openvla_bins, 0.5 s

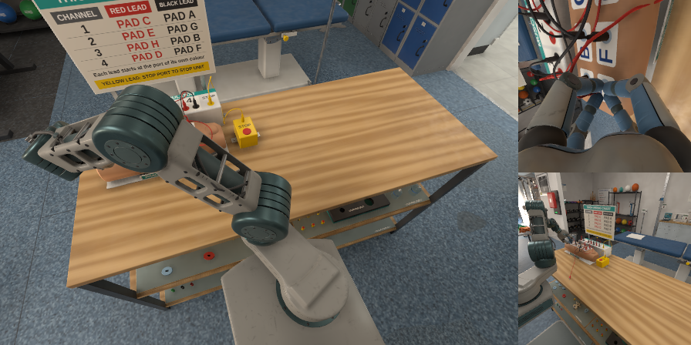R -446 -65 751, -18 -2 98, -50 86 -7, 7, tips 0 -15 156, 9 0 154, 0 11 154, -17 0 157. Base. Head -18 56. Camera 1526, 0 -56 -83

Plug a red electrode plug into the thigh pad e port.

128 128 128 128 128 128 50 128 114 132 145 128 134 128 144 133 111 128 134 128 128 128 128 128
